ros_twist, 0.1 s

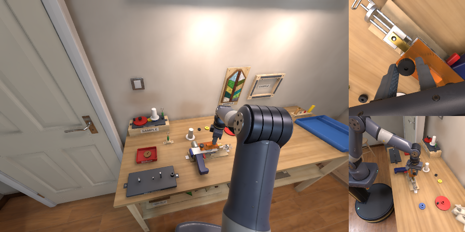R 567 -17 931, 0 1 -100, -98 22 0, 31. Base. Camera 28 166 1501, 80 12 -59, 14 -99 0

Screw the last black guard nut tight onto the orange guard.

twist: {linear: {x: 0.000, y: -0.003, z: -0.004}, angular: {x: -0.04, y: 0.00, z: 2.26}}
gripper: {position: 0.031}
cmd_vel: {linear: {x: 0.000, y: 0.000}, angular: {z: 0.00}}
